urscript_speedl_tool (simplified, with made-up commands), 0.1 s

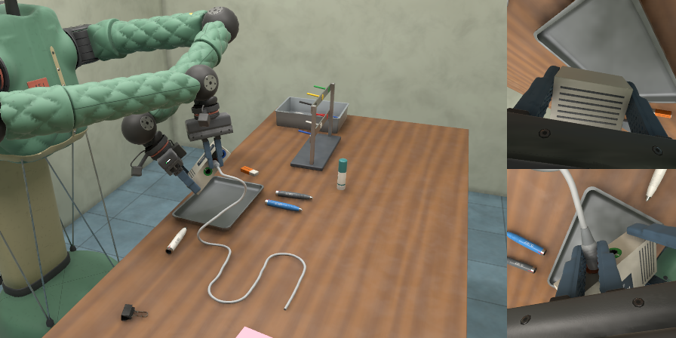R -104 558 1150, 14 98 -14, -96 10 -27, 14. L -170 631 1171, 61 80 1, -25 18 95, 70. Camera 1530, 0 45 89, 100 1 0

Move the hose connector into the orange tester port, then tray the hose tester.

right: speedl(in_tool([0.023, -0.002, 0.003, 0.00, 0.00, 0.00]), a=5)
right: rq_move(254)
left: speedl(in_tool([0.002, 0.022, 0.005, 0.01, 0.01, -0.09]), a=5)
left: rq_move(117)
